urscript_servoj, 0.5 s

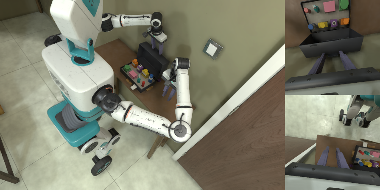R joints 111 71 -86 115 -73 108 -131, 368 -334 197, 0 0 -100, 4 100 0, 30. L joints 100 -4 -76 51 76 -95 49, 609 -30 208, 30 -2 -96, 7 100 0, 61. Torso joints 290. Base. Camera -204 -559 980, 48 33 -81, 71 -69 14
servoj([1.9297, 1.2432, -1.5012, 2.0137, -1.2812, 1.8852, -2.2781]) # right
rq_move(196) # right
servoj([1.7406, -0.0647, -1.3311, 0.8826, 1.3258, -1.6591, 0.8550]) # left
rq_move(134) # left
set_torso([0.290])
set_base([0.000, 0.000, 0.0000])

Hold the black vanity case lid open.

servoj([1.7407, -0.0519, -1.3282, 0.9150, 1.3269, -1.6688, 0.8737]) # left
rq_move(176) # left
set_base([0.000, 0.000, -0.0001])
